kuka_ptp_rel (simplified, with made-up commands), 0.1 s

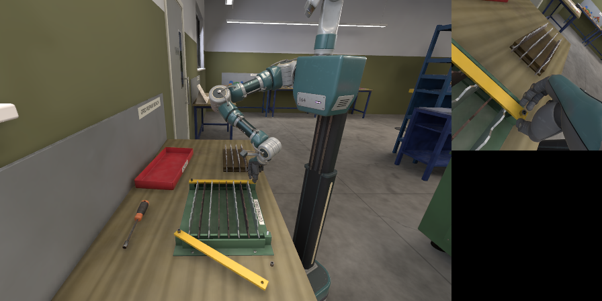R joints 72 18 -125 113 76 -94 -147, 279 -94 60, 1 -1 -100, -33 -95 1, 21, tips 15 28 124, 23 64 125, 6 64 125, -10 41 62, -22 40 56. Torso joints 879. Base. Camera 843 574 553, -48 -79 -38, -86 51 2

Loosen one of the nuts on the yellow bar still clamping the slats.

PTP_REL {A1 -1.24, A2 3.08, A3 3.14, A4 -1.47, A5 3.69, A6 2.08, A7 5.65}
GRIP(20.8)
SET_ring({ring_x 0.1, ring_y 0.0, ring_z 1.2})
SET_little({little_x -0.2, little_y -0.1, little_z 1.4})
